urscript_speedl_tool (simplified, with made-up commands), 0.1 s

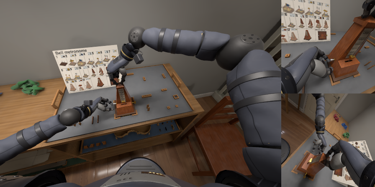R -109 340 358, 0 100 1, -98 0 -22, 4, tips 15 33 124, 16 59 125, 7 44 67, -10 42 60, -21 40 55. L -179 511 326, 68 72 17, 23 0 -97, 10, tips 15 -29 124, 15 -64 125, 6 -43 75, -10 -40 66, -22 -39 59. Base. Head 0 50. Camera 1410, 0 77 64, 100 0 0

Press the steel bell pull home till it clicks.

right: speedl(in_tool([0.000, -0.008, -0.001, 0.00, 0.00, 0.00]), a=5)
right: rq_move(255)
right: set_thumb([0.000, 0.000, 0.000])
right: set_index([0.000, 0.000, 0.000])
right: set_middle([0.000, 0.000, 0.000])
right: set_ring([0.000, 0.000, 0.000])
right: set_little([0.000, 0.000, 0.000])
left: speedl(in_tool([-0.035, -0.001, -0.031, 0.00, 0.00, 0.00]), a=5)
left: rq_move(227)
left: set_thumb([0.000, 0.000, 0.000])
left: set_index([0.000, 0.000, 0.000])
left: set_middle([0.000, 0.000, 0.000])
left: set_ring([0.000, 0.000, 0.000])
left: set_little([0.000, 0.000, 0.000])
set_base([0.000, 0.000, 0.00])
set_head([0.00, 0.00])
